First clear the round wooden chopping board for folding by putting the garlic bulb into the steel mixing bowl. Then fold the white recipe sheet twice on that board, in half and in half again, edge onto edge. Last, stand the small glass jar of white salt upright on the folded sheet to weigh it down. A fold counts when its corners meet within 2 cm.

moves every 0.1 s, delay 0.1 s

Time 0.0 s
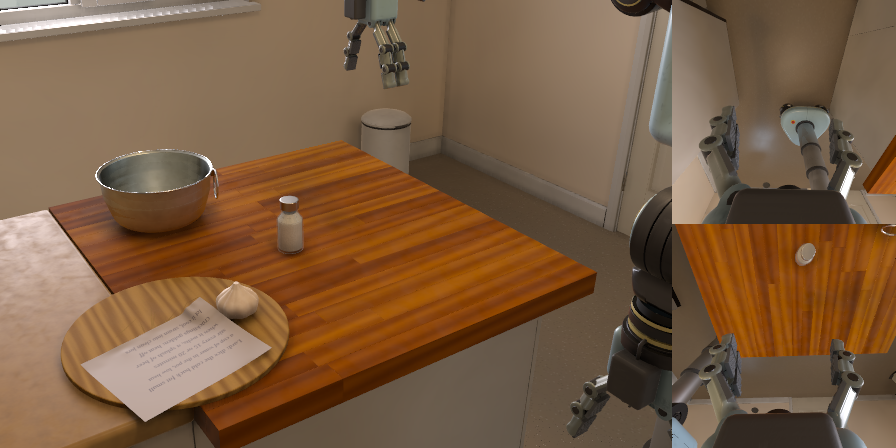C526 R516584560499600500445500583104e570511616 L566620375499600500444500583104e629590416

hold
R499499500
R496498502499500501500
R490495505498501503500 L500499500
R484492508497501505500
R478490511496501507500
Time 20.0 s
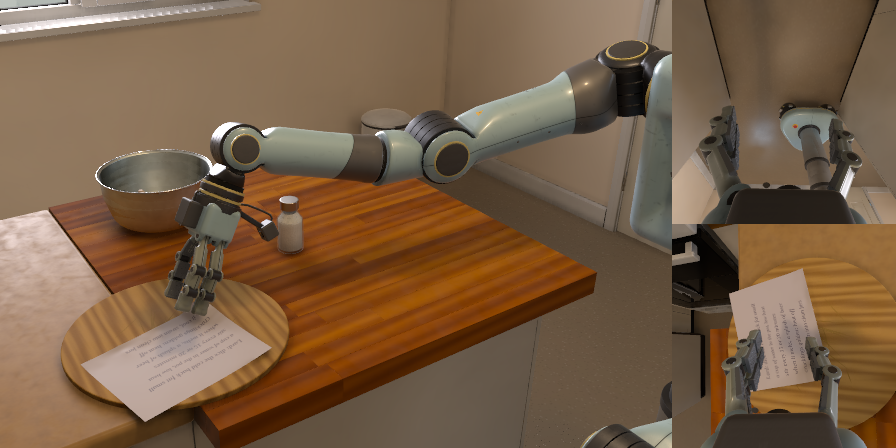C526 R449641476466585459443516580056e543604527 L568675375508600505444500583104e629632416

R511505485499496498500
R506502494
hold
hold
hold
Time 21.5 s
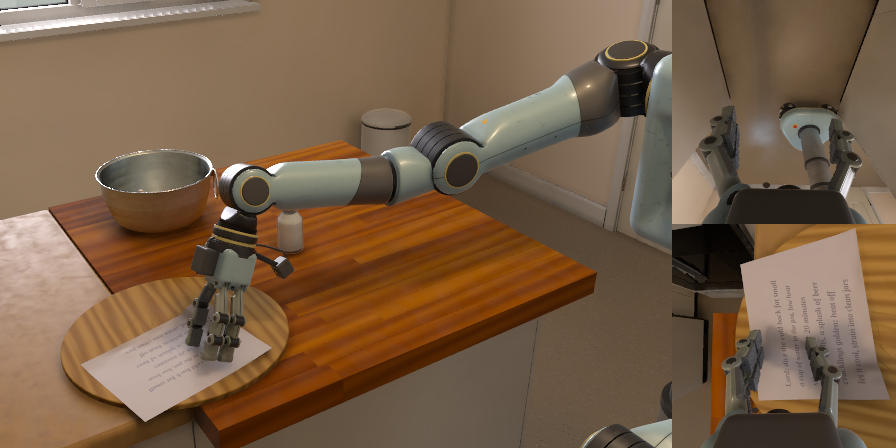C526 R455653470473587459439518577056e544606525 L568675375508600505444500583104e629632416

R500500501
R500501501
R500502500
R501502500
R501502500
hold
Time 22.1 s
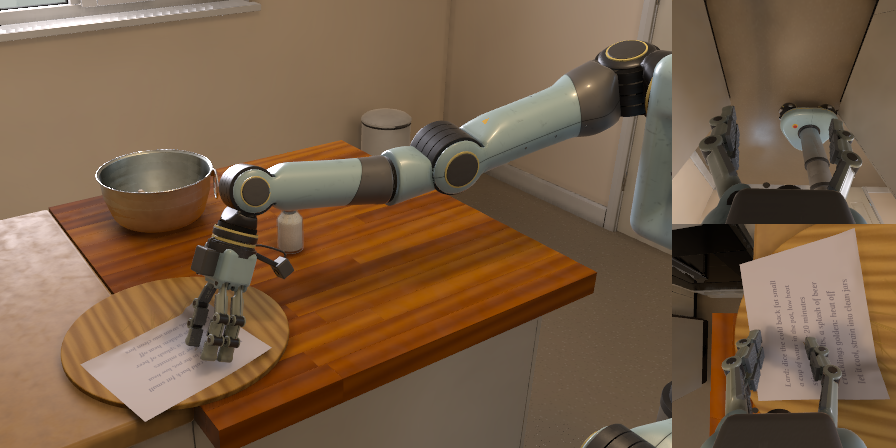C526 R455653470472587459439517577055e544606525 L568675375508600505444500583104e629632416

hold
hold
R501502500500500499500
R502501501499500498500
R504501502
R505501505
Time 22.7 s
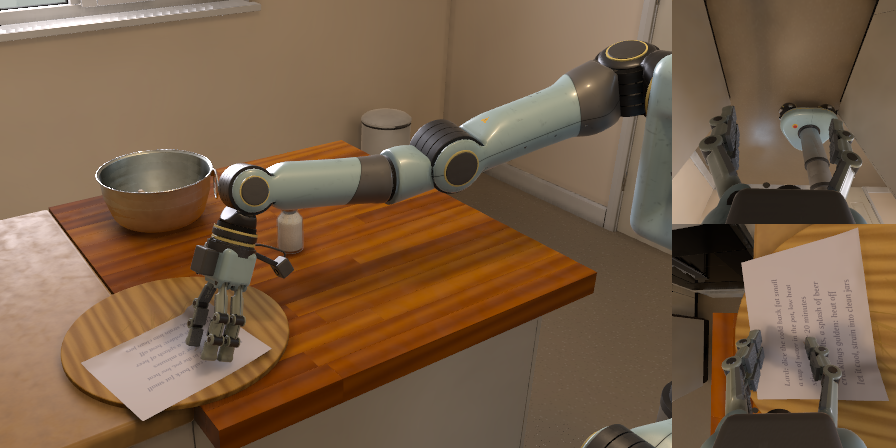C526 R455653471473587458439519577056e544607525 L568675375508600505444500583104e629632416

R506502507
R507501509
R509501511
R511501514
R513501516
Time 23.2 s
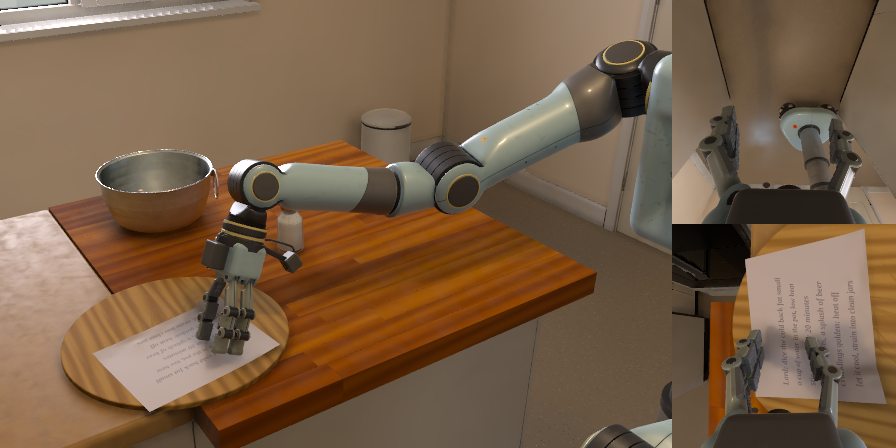C526 R459653476473587458439518577056e547619530 L568675375508600505444500583104e629632416

R514501518
R515501519
R516501520
R516501520
R516501520
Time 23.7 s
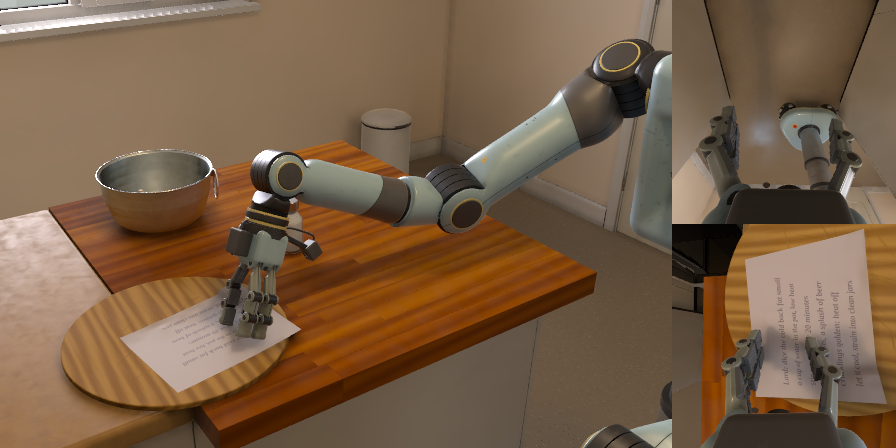C526 R467653486473587458439518577056e551631540 L568675375508600506444500583104e629632416

R515501519
R514501517
R512501515
R510501512
R508501510 L500500500
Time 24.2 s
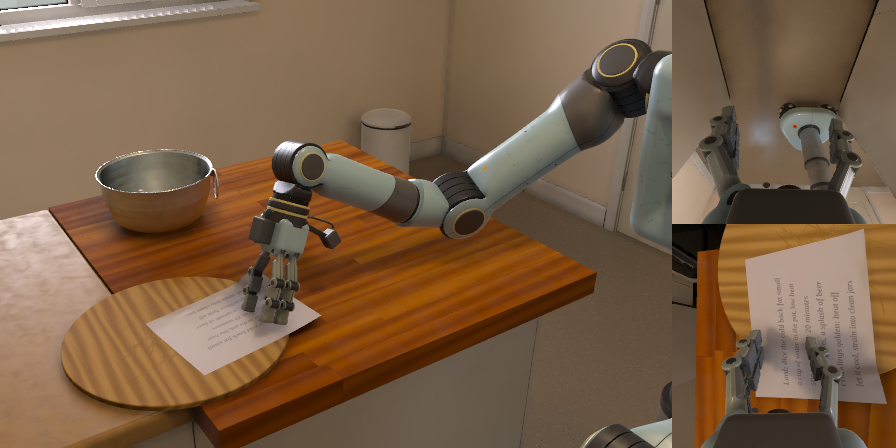C526 R473653494473587458439518577056e554638549 L568675375508600505444500583104e629632416

R506501507
R505501505
R503501504
R502501503
hold
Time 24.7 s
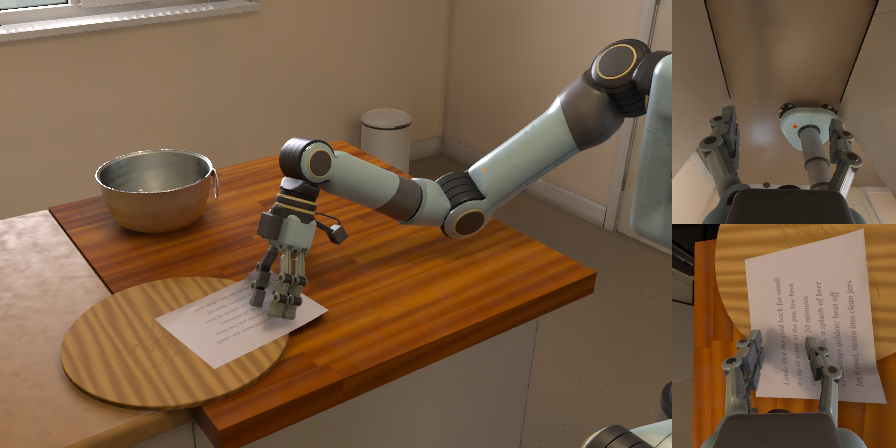C526 R475653496473587458439518577056e555639552 L568675375508600505444500583104e629632416

hold
hold
R501495502502499498508
R500491503506498496519
R499493505510497494500
R499497507513496493522
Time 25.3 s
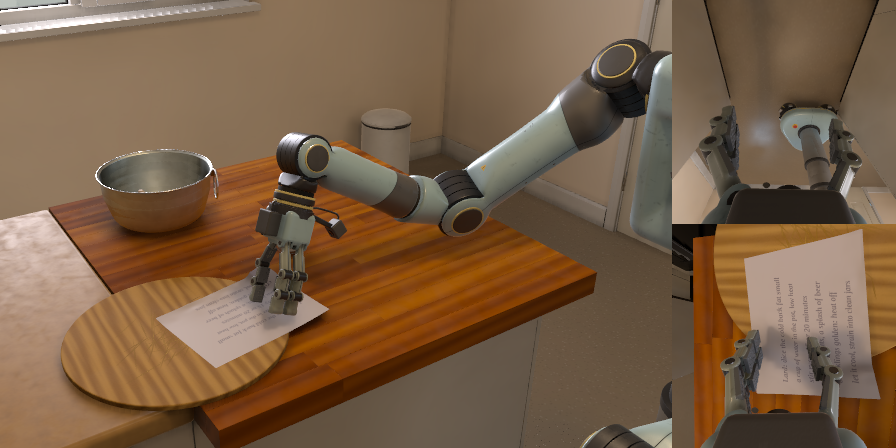C526 R475651498478590463438516577070e552635548 L568675375508600505444500583104e628632416

R499500508514495492500
R498500508515494492516
R498500509515494492500
R499500508515495493512
R500500507513496494500
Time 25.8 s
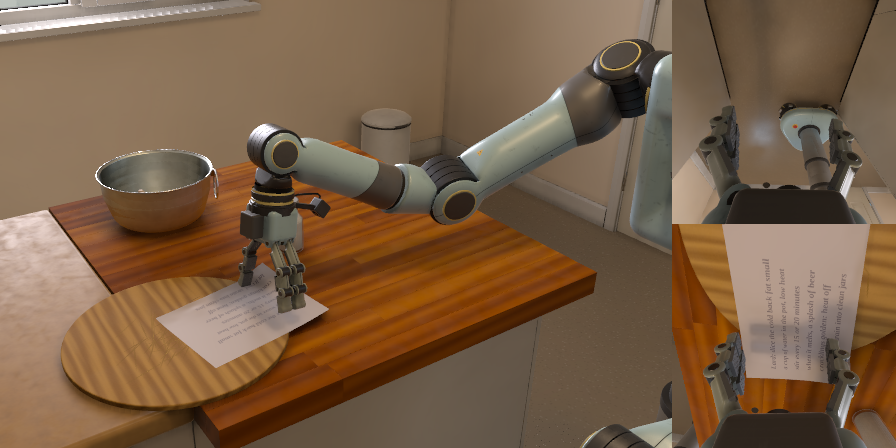C526 R474652502493599484433507574097e547625539 L568675375508600505444500583104e629632416

R500499506511496495500
R500499503506498497500
R500499501
hold
hold
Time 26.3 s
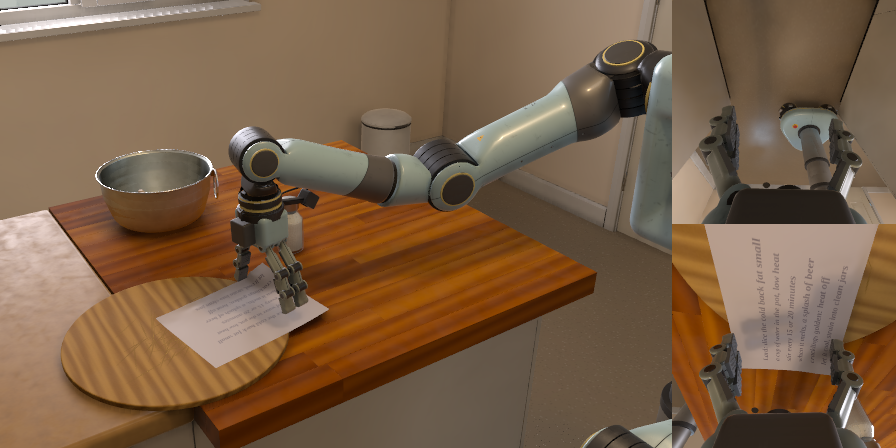C526 R474652504501600499430501571103e545617533 L568675375508600505444500583104e629632416

hold
R490506494500503500500
R481512488500505500500
R485514489
R494512495500501501500
R499507499500501501500
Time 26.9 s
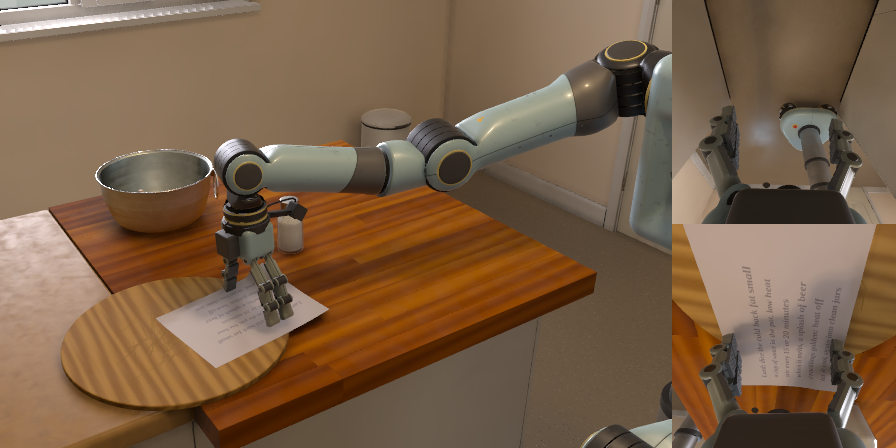C526 R468657500502600500433501574103e542605528 L568675375508600505444500583104e629632416

hold
hold
hold
hold
hold
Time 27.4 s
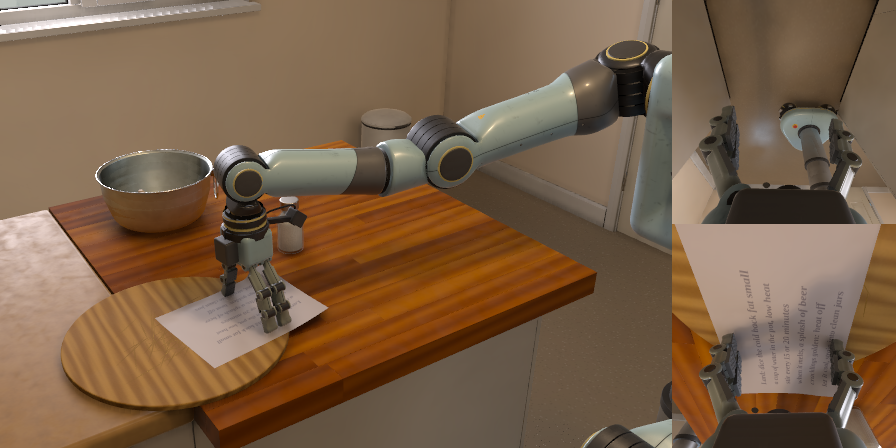C526 R468658500500600500434500575103e543605528 L568675375508600505444500583104e629632416

R500503500500500500500
R500503500500500500490
R501503501500500500490
R501502501500500500490
hold
hold
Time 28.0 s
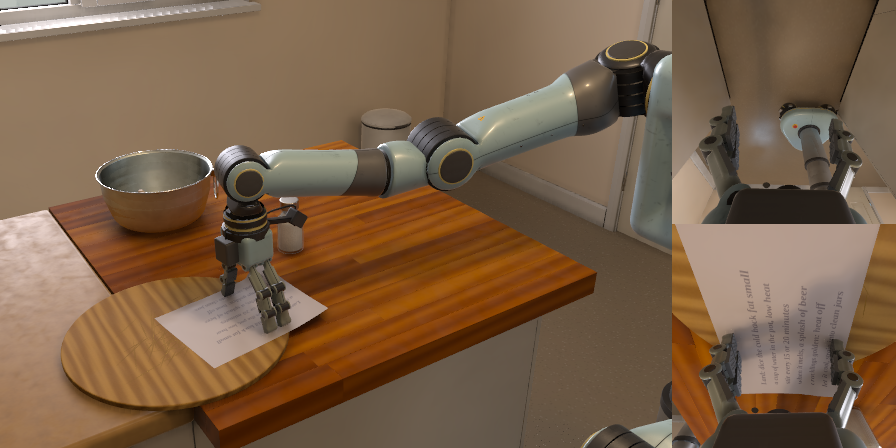C526 R468658500500600500434500575103e543606528 L568675375508600505444500583104e629632416

hold
R501504501500500499490
hold
hold
hold
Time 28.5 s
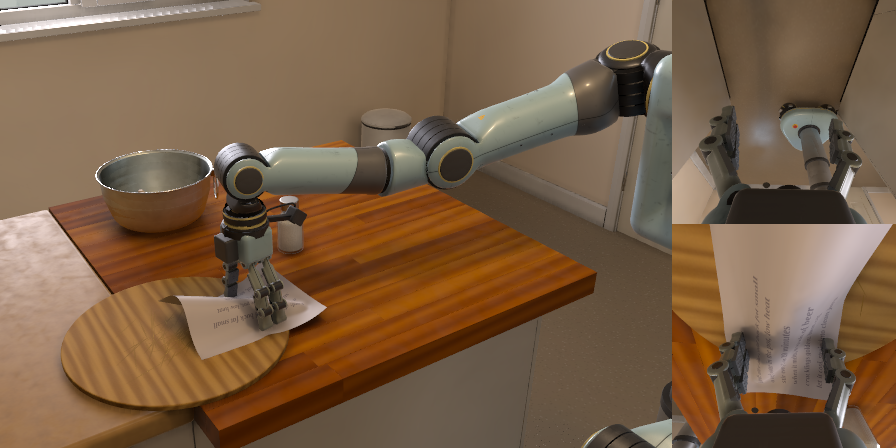C526 R468657500499600500434500575089e543605528 L568675375508600505444500583104e629632416

hold
hold
R502506500501500499508
hold
R501505500500499500512
R500503500498499501500
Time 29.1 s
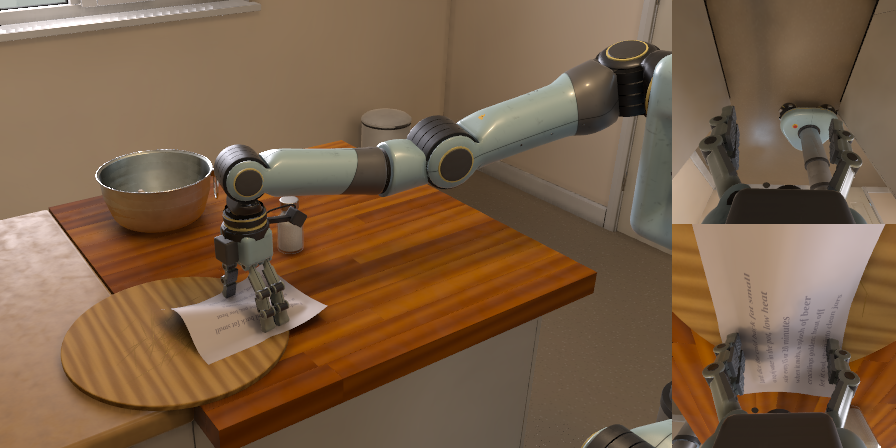C526 R468658500500600500433500574103e543606528 L568675375508600505444500583104e629632416

R498502499497500502500
R496503496497500502500
R494504494497500502500
R494503493497500502500
R495503494
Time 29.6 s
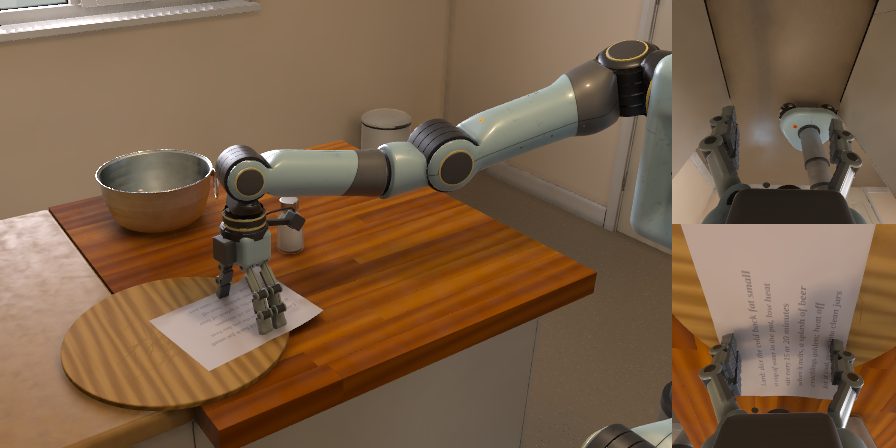C526 R466658498495600496433500575104e543606528 L568675375508600505444500583104e629632416

hold
R499503499499500500500
hold
hold
hold
R500499499499499501500
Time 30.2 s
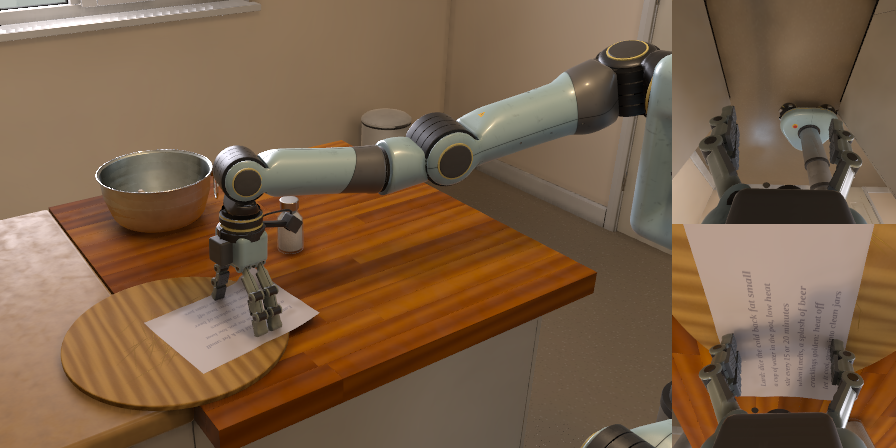C526 R465658497495600495433500575104e542604528 L568675375508600505444500583104e629632416

R500494500498499501500
R503491504500500499500
R508491508503500497500
R510495508504500496500
R510498508504500496500
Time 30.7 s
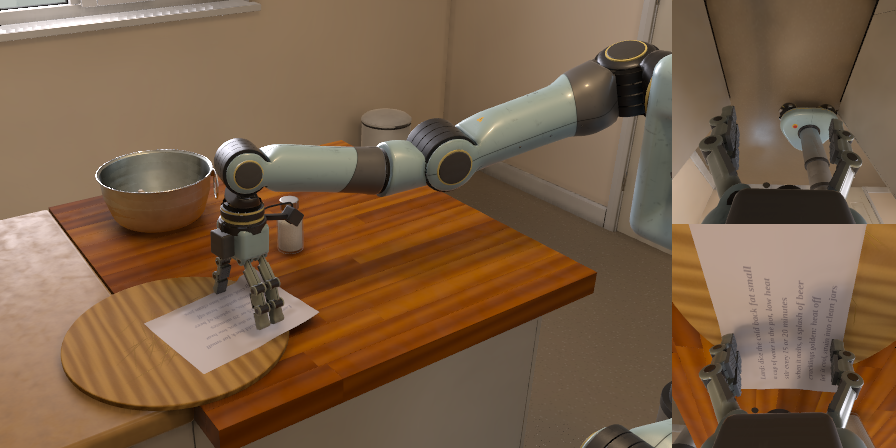C526 R466654499497600496433500574104e543607529 L568675375508600505444500583104e629632416

hold
R502499502
hold
R501500500
R501500500
hold
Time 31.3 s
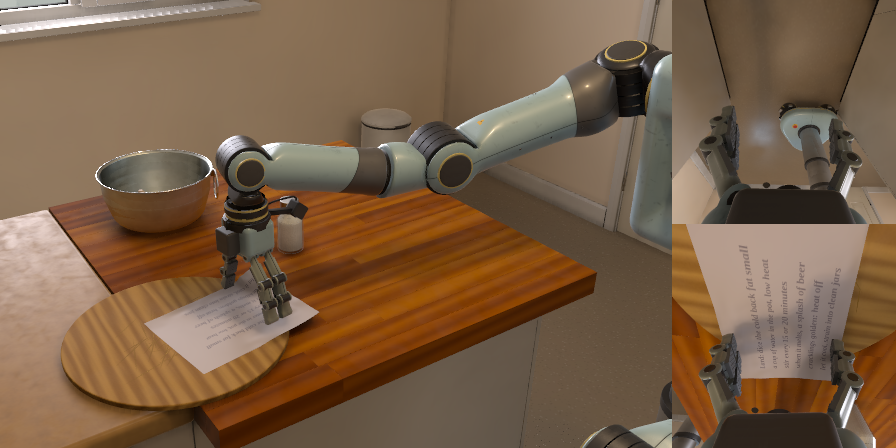C526 R468654501499600499433500574104e543608529 L568675375508600505444500583104e629632416

R501500500
R501505499
R501510499499500501500
R501511499
R500508500
hold
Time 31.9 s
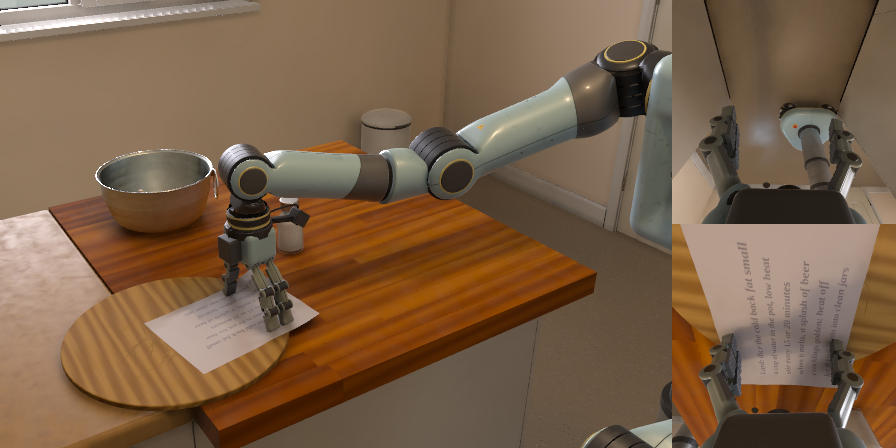C526 R469658500498600499433500574104e544610529 L568675375508600505444500583104e628632416

hold
hold
hold
hold
R500503500500500499490
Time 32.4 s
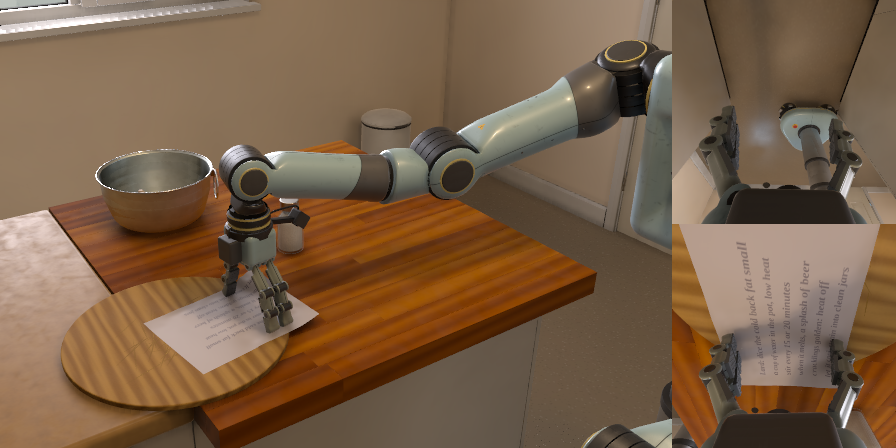C526 R469658500498600499433500574104e544610529 L568675375508600505444500583104e629632416

R500503500500500499490
R500503500500500500490
R501503500499500500490
hold
R501505501500500499500
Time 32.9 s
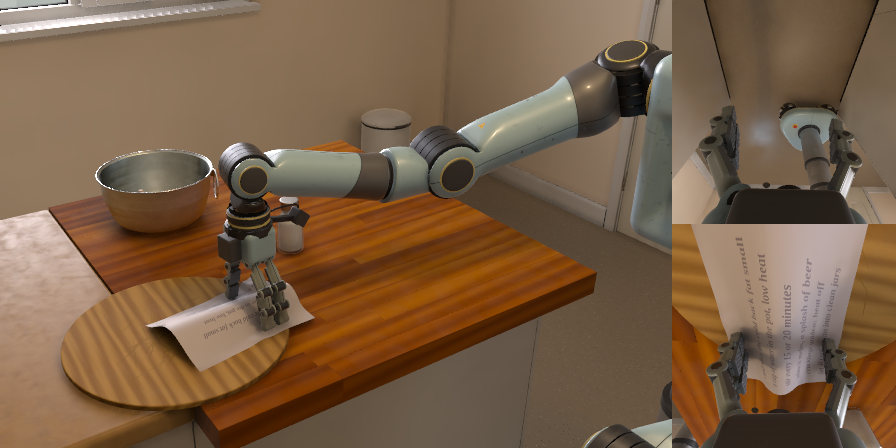C526 R468657500498600498433500574091e544610529 L568675375508600505444500583104e629632416

hold
hold
R501505501500500499490
R501504502
R501504502501500498490
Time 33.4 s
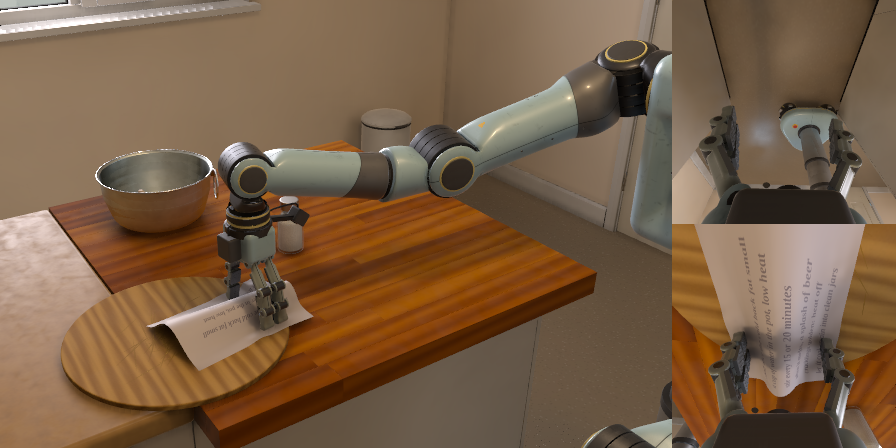C526 R468657500498600499433500574082e543609529 L568675375508600505444500583104e629632416

R501504502501500498490
R502504501500500499490
R502504501500500499490
R501503501500500499490
R501504500500500499490
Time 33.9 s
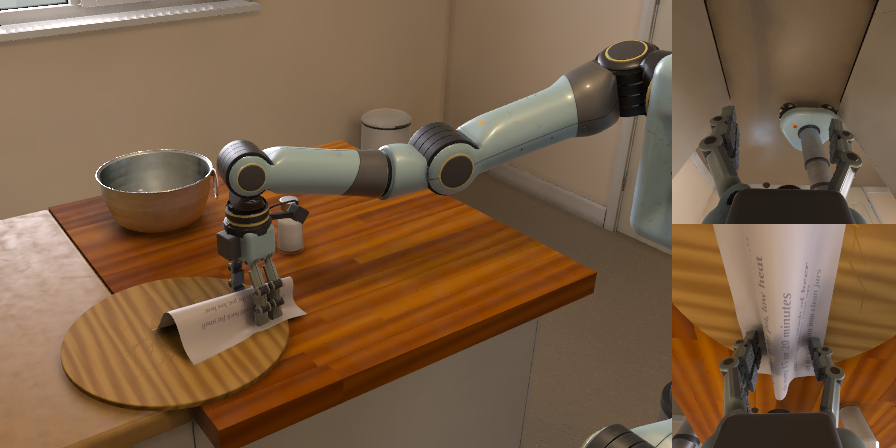C526 R469656501499600500433500574058e543608529 L568675375508600505444500583104e629632416

R501504500500500499497
hold
hold
hold
R501503501
hold
